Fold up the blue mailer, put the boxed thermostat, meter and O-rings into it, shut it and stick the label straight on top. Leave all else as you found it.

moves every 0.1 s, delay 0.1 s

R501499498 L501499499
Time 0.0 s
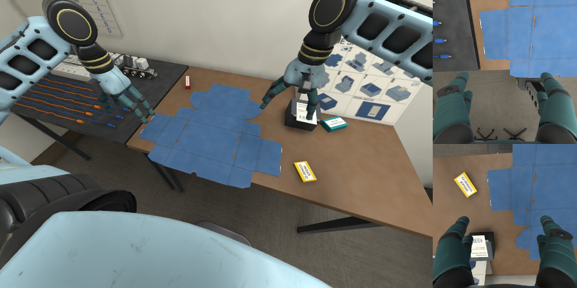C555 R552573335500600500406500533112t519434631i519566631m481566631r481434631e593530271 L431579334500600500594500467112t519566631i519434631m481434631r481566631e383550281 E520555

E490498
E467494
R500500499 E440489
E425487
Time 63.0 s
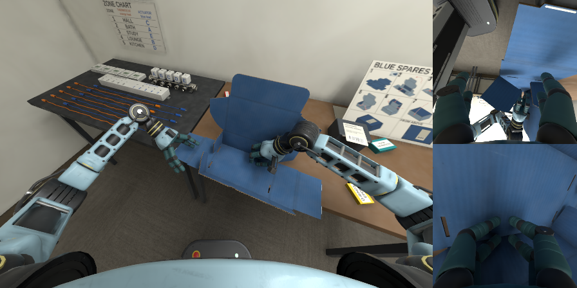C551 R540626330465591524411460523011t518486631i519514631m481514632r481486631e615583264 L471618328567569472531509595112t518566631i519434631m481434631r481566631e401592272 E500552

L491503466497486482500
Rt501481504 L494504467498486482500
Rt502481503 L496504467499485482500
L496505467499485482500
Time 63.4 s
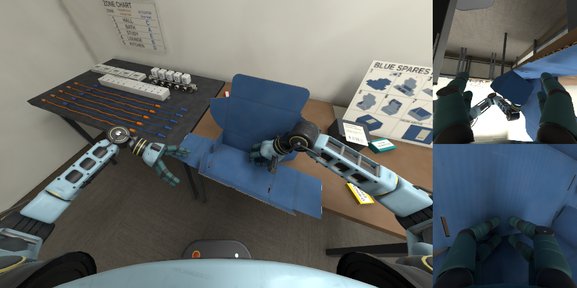C551 R540626330465591524411460523011t518486631i519514631m481514632r481486631e615583265 L466619315585549483515508599112t518566631i519434631m481434631r481566631e391594253 E500552

L498508468499485482500e492498443
L500512471500485482500
Rt501482504 L505525479500485483500
L509538489500486484500
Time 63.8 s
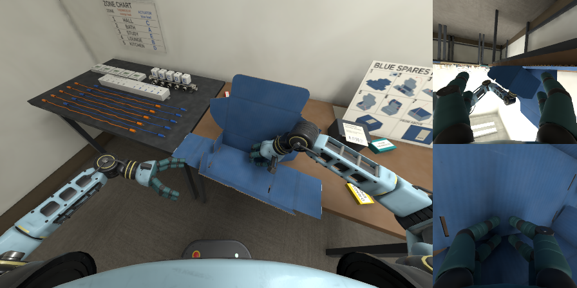C551 R540626330465591524411460523012t519485631i519514631m481514632r481486631e615584265 L466621304596530500498506600112t518566631i519434631m481434631r481566631e387593233 E500552

L513546499499488486500
L517546507500489488500
L520532518500493493500
L521514526500496497500
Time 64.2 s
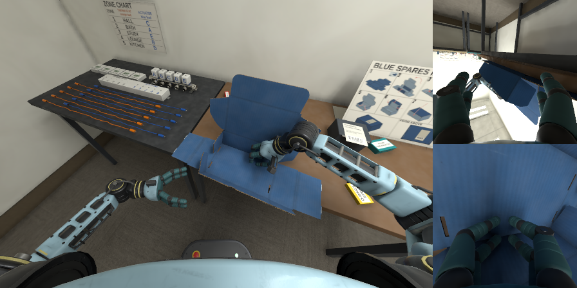C551 R540626330465591524411460523012t519486631i519514631m481514632r481486631e614584265 L469635303598511515484508598112t518566631i519434631m481434631r481566631e397603225 E500552

L518488523501499500500
Rt501483505 L514468514503499502500
L514456505506500503500
L517451502509501504500
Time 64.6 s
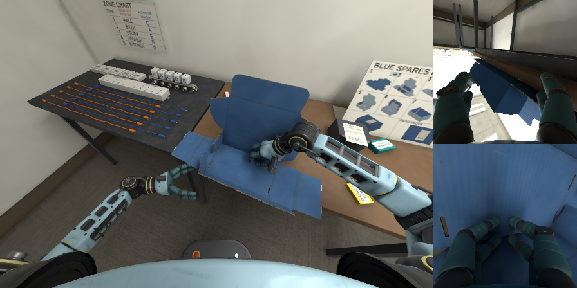C551 R540626330465591524411460523012t519486631i519514631m481514632r481486631e614584265 L475634311598509518481507598112t518566631i519434631m481434631r481566631e401607230 E500552

L517453511512504506500r500501500
Rt501482504 L515458521515505508500
L516469529517505511500r500500501e501499537
L520478530517503513500
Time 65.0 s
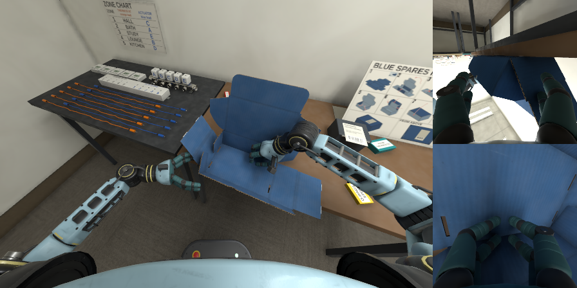C551 R540626330466591524411460523011t519486631i519514631m481514632r481486631e614584265 L481618315598513517484494599112t518566631i519434631m481434631r481567630e397604236 E500552

L524483525514501515500
L525483518511499515500
L524484512509500513500r500498501
L523487508507503510500
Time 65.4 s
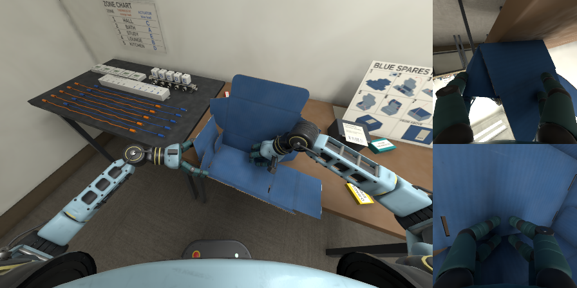C551 R540626330466591524411460523011t519486631i519514631m481514632r481486631e614583265 L487612323595525517489476597112t518566631i519433631m481434631r481567631e398603248 E500552

L520493506504509507500i500506503
L516498505501513506500i500508504m500496499
L512504504498512510500i500510504m500495498r500499500
L508508504497508516500i500512505m500493498
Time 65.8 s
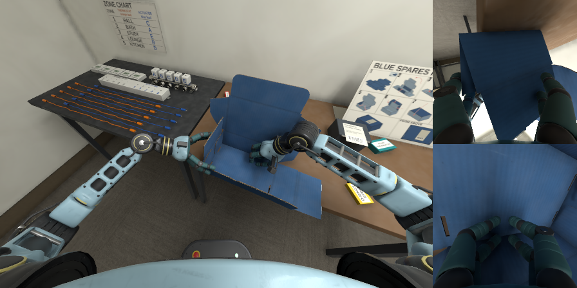C551 R540626330466591524411460523012t519486631i519514631m481514632r481486631e615583265 L494609326593536511501469595112t518566631i519427628m481439633r481566632e401601259 E500552

L505510504497504521500i500514506m500490497
L503509505497503523500i500515506m500487495r500498500
L502505505497504524500i500516506m500486494r500496501
Rt501482503 L502503505497505524500i500517506m500484493
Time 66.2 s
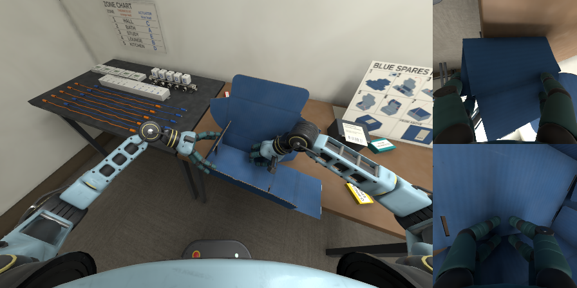C551 R540626330466591524411460523012t518486631i519514631m481514632r481486631e614584265 L496611328584555503514475596112t518566631i519427628m481442634r481569630e403597269 E500552

L502501503497505524500i500518506m500482493r500492503
Rt501483503 L502500501497504525500i500518506m500480492r500491504
L502500500497504525500i500518506m500478491r500489504
Rt501483504 L502500499497505526500i500518506m500476489r500488505
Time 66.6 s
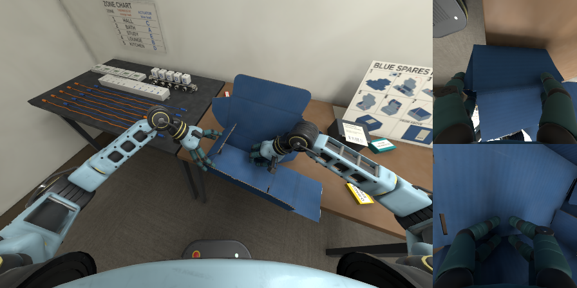C551 R540626330466591524411460523012t519486631i519514631m481514632r481486631e614584265 L496611329566575499522482596112t518566631i519431630m481444635r481572628e407591279 E500552

L502501499497505526500i500518506m500474488r500487505
L501502498498505526500i500518506m500471486r500487505
L501504498498506526500i500518506m500468485r500487505
L500506498499506526500i500519506m500465483r500486505
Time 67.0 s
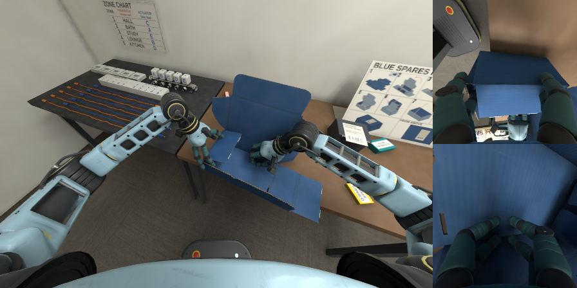C551 R540626330465591524411460523012t519486631i519514631m481514632r481486631e614584265 L496611329543590498529489595112t518566631i519432630m481447635r481570629e413585288 E500552

L499510498500507525500m500462481r500485506
L498514497500507525500i500518505m500460479r500484506
L497519495499508523500m500457477r500483506e522483515
Rt500483505 L495523494498508520500m500454475r500482507e516483512
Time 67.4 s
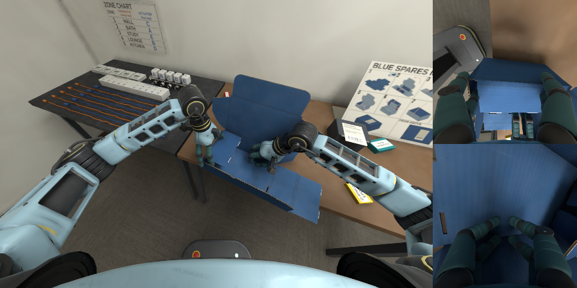C551 R539626330465591524411460523011t519486631i519514631m481514632r481486631e614584266 L496611330519598502533491594112t518566631i519435632m481449635r481571629e421579295 E500552

Rr500501500 L493526491496508515500m500451473r500480508e508486508
Rt500482505 L490530487494507511500i500515504m500448470r500478508e502496502
L489532485i500513503m500444467r500475509e497504498
R499501502500500500500r500499500 L499501503500500500500r500470510e501501500
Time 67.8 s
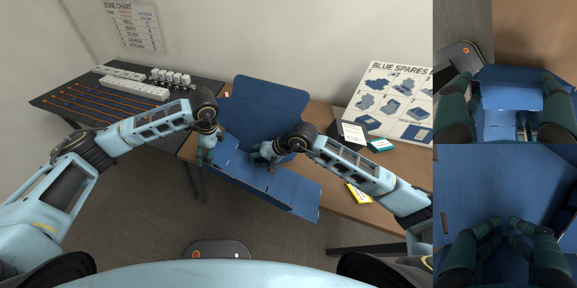C551 R539626330465591524411460523010t519488631i519514631m481514632r481487631e613584266 L494612329506600507536491593111t518566631i519439633m481455636r481576627e421573298 E500552

Li500508502r500466511
Rt499480504 Li500508502r500466510
Rt499483503 Lr500471507
L498503496m500453468r500473506
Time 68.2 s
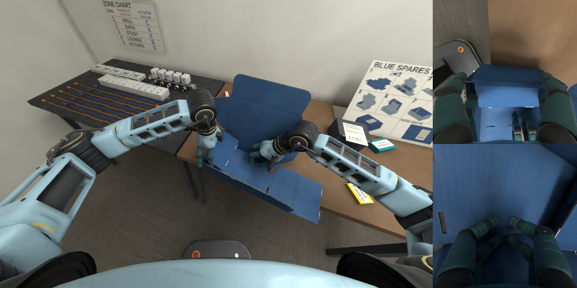C551 R539625329465590524412459524014t520484633i519514631m481514632r481486631e614583265 L495611329509599512534486593112t518566631i519430629m481444635r481566631e421573297 E500552

Rt498486502 Li500518506
Rt498488502 Lm500462472r500481504
Rt498489502 Li500491496m500495497
Rt499490502 Li500485493
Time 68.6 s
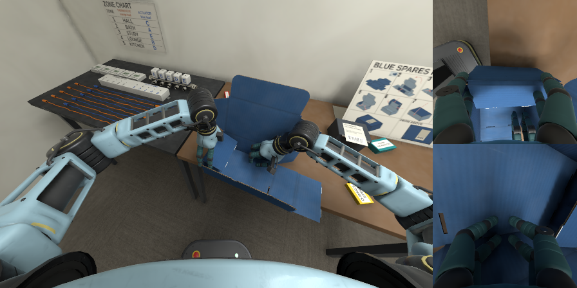C551 R539625329464590524412459523016t519482633i519514631m481514632r481486631e614583265 L495610329508599513534485593112t518566631i519433631m481436633r481560633e420573297 E500552

Rt499491502 Li500485492
Li500487492m500493496r500480504
Rt499492501 Li500496497r500479504
Rt499493501 Li500503502
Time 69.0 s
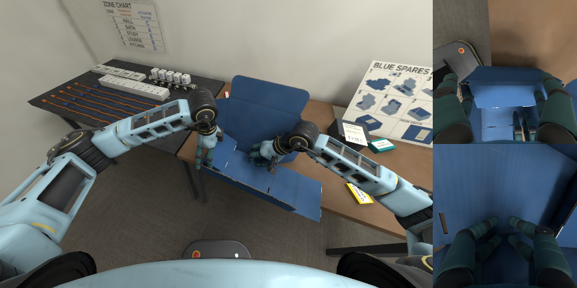C551 R539625329465590524412459523015t518482632i519514631m481514632r481486631e614583265 L495610329508599512535486593112t518566631i519419623m481438632r481561633e421572297 E500552

Rt499494501 Li500506504m500493497
L498505498494501502500
Rt499495502
hold
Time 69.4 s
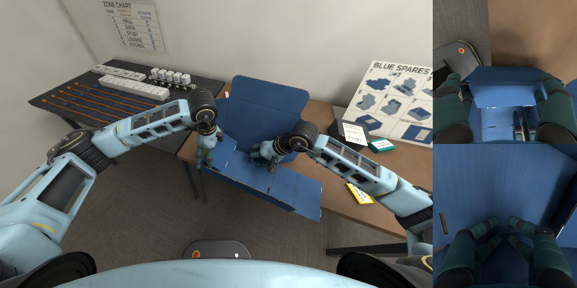C551 R539626329465591524412459523015t518483632i519514631m481514632r481486631e614583265 L495610329508599512535486593112t518566631i519423626m481438632r481561633e421572297 E500552

Rt500496502
Rt500496501
hold
Rt499497501
R500504501 L499504498492501503500
R500506501 L499501500486500506500
R499508501t500498501r500499500 L500497501480500509500e525485511
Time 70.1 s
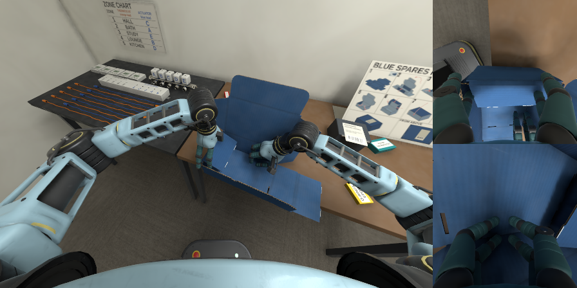C551 R539626330465591524411460523013t518484632i519514631m481514632r481487631e614583265 L495610329507599510535488593112t518566631i519424627m481438632r481561633e421572297 E500552

R499510501 L500495502477500511500i500501500e531478513
R499511501 L500495502480500510500m500496498e528478511
L499498501486500507500m500497498e519486506
Rr500497501 Lm500499499
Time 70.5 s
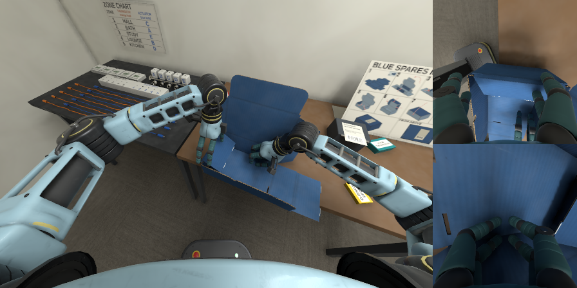C551 R539627330465591524411460523009t518488630i519514631m481514632r481488630e613584265 L495607330497599490535511593112t518566631i519425627m481432629r481557634e428566302 E500552

hold
R497508501t501492504
Rt501491504r500495502
R499500500500500500500t501490504 L499500500500500500500
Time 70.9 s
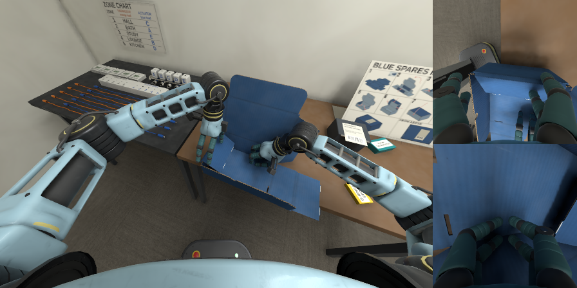C551 R540627330465591524411460523008t518490630i519514631m481514632r481488630e614584265 L495607330496599487535514593112t518566631i519425627m481431629r481552635e431564302 E500552

Rt501489504r500494502
Rt501489504
Rt501490503
Rr500497500
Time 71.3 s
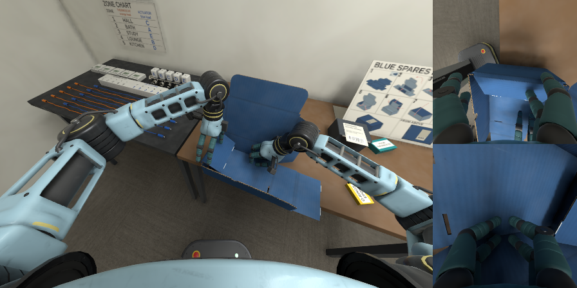C551 R539626329465591524411460523011t518487631i519514631m481514632r481485632e614583264 L495606330496599488535513593112t518566631i519425627m481431629r481546636e431564301 E500552

hold
hold
R501507498t501490502r500498500 L499503498500499500500
R501510497 L499503497500498499500e497498500
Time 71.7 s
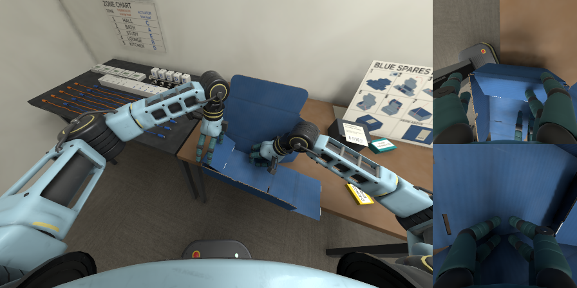C551 R539626329465591524411460523011t518487631i519514631m481514632r481485631e614583264 L495606330496599488535513593112t518566631i519425627m481431629r481545636e431564301 E500552

Rr500499501 L499503497500498499500e496497500
Rr500498501
R499508498t501487504
hold
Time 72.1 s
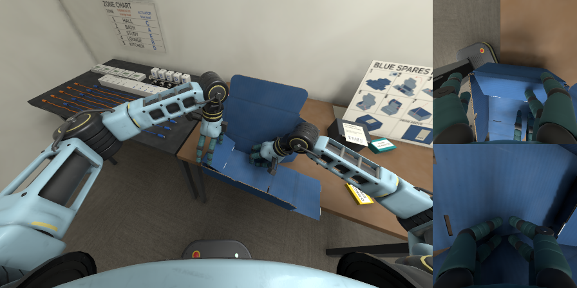C551 R540627329465590524411460523008t518489629i519514631m481514632r481486631e614583264 L495606330497599489534511593112t518566631i519425627m481431629r481545636e429562301 E500552

Rt501485505
Rt502485505 L499503498498500499500i500509505m500502503r500523494
Rt502484505 L495503493494499494500i500509504r500527492e488503497
L491504489490498489500r500530490e476503494
Rt502483505 L489505486489497485500m500502501r500521491e470508491
Rt502482505 L489507486491497484500m500501500r500513494e469512489
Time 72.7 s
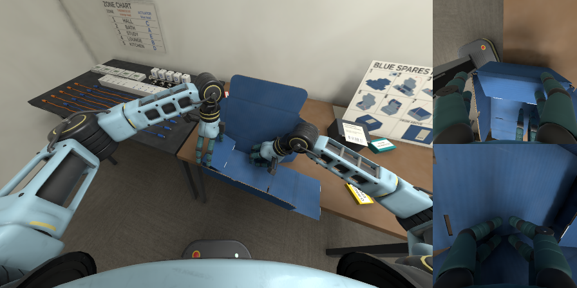C551 R540627329465591524411460523009t518489630i519514631m481514632r481486631e614584264 L494607328501599486534513593112t518566631i519432630m481433631r481562632e425563301 E500552

L493511489499498486500r500506497
Rt502481505 L496515493508499489500r500500501
L501515498511500492500r500494503
Rt502480505r500499501 L504513503509500495500t499498501r500491505
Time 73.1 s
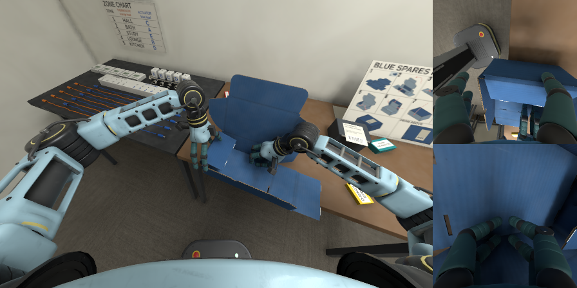C551 R540626329465591524411460523009t518489630i519514631m481514632r481485631e615583264 L492609324520597484534508594112t519567631i519434631m481434631r481581624e415566296 E500552

L506510507505501500500r500488506
L506510508503502505500r500487506
Rt502480505 L505511505503503512500r500487505
R500509498t503479505r500500499 L502512502503504516500r500488504
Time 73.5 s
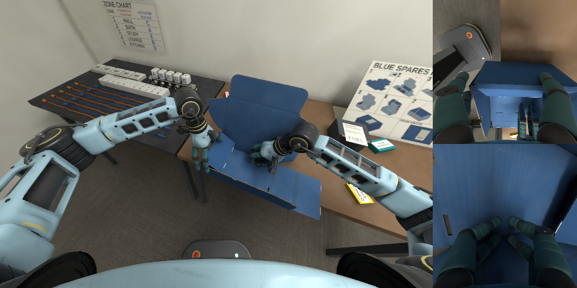C551 R540626330465591524411460523010t518488630i519514631m481514632r481485632e615583264 L494612327522597494535497593112t518565632i519434631m481433631r481573628e414568296 E500552

Rr500501499 L499512498503504517500t500500499m500503501r500489504
L497512495503503514500r500489504
Rt502478505 L495512492502502509500t500501499m500505502r500490504
L494511490r500491504
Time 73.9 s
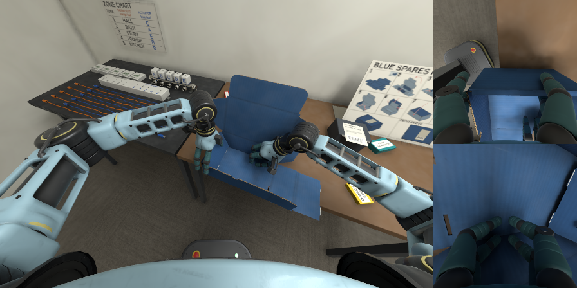C551 R540626330465590524412459523009t519488630i519514631m481514632r481485631e614583264 L493616326504600499540500592112t518565631i519434631m481432630r481568630e420565299 E500552

Rt503477505 L493511488
Rr500501500 L493511488
Rt503476505 L495508491m500499500
Lt500500501
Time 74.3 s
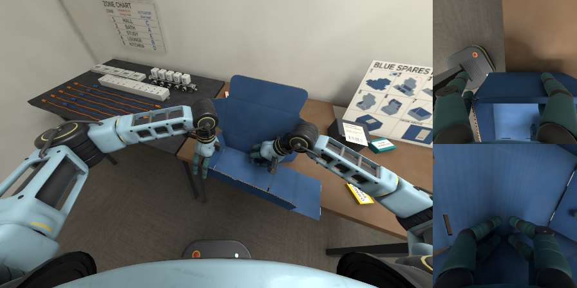C551 R540626329465590524412459523010t519488631i519514631m481514632r481485631e614583264 L491619323500600500541500591112t518566630i519434631m481435631r481565631e419566298 E500552

hold
Rt502475505
Rr500502499
Lr500501500
Rt502474505 Lt500505498i500495499m500495498r500505498
